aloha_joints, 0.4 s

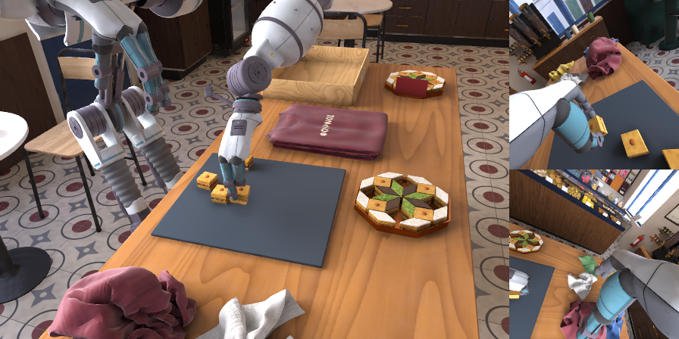R joints 25 109 11 127 -93 60 -134, 573 -391 407, 0 0 -100, 100 0 0, 119, tips 21 -14 152, 30 130 154, 6 130 155. L joints 120 21 -118 113 53 -36 52, 578 -161 88, 1 0 -100, -47 88 -1, 21, tips 21 -30 153, 23 -87 154, 9 -55 81. Torso joints 479. Base. Camera 1122 -764 652, -53 65 -54, 79 61 -5
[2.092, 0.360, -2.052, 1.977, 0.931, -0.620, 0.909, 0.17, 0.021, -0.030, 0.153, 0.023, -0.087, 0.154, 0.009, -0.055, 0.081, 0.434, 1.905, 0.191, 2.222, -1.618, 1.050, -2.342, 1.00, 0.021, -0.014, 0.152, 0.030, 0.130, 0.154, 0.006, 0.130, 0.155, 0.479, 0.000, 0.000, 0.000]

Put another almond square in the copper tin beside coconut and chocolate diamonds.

[2.131, 0.470, -2.100, 1.921, 0.998, -0.573, 0.854, 0.05, 0.021, -0.034, 0.152, 0.023, -0.082, 0.154, 0.009, -0.055, 0.081, 0.439, 1.906, 0.192, 2.221, -1.615, 1.053, -2.344, 1.00, 0.021, -0.014, 0.152, 0.030, 0.130, 0.154, 0.006, 0.130, 0.155, 0.477, 0.000, 0.000, 0.000]
